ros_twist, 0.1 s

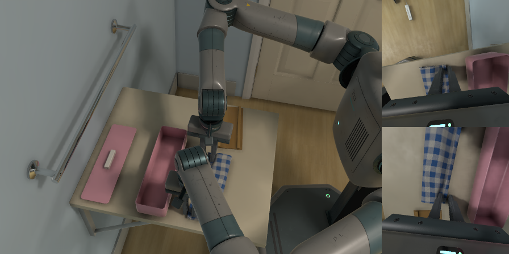R 519 -61 19, 0 0 -100, 96 -29 0, 20. L 583 133 19, 0 0 -100, 96 -29 0, 16. Base. Camera 616 648 1057, -3 -62 -78, -100 3 2

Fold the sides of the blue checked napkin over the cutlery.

right_twist: {linear: {x: 0.000, y: 0.000, z: 0.000}, angular: {x: 0.00, y: 0.00, z: 0.00}}
right_gripper: {position: 0.022}
left_twist: {linear: {x: 0.000, y: 0.000, z: 0.000}, angular: {x: 0.00, y: 0.00, z: 0.00}}
left_gripper: {position: 0.024}
cmd_vel: {linear: {x: 0.000, y: 0.000}, angular: {z: 0.00}}
